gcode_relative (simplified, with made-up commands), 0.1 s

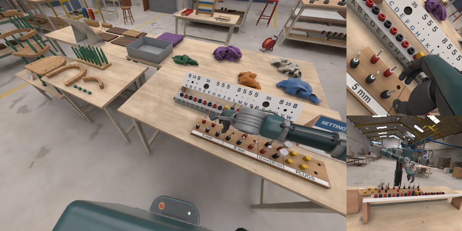R 489 -153 113, 0 -1 -100, 100 2 0, 37, tips 15 20 124, 24 73 126, 6 73 126, -10 40 66, -22 39 60. Base. Camera 126 12 615, 60 13 -79, 22 -98 0

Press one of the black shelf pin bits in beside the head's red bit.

G91 G1 X0.0 Y0.0 Z0.0 A0.0 B0.0 C0.0 S37.9
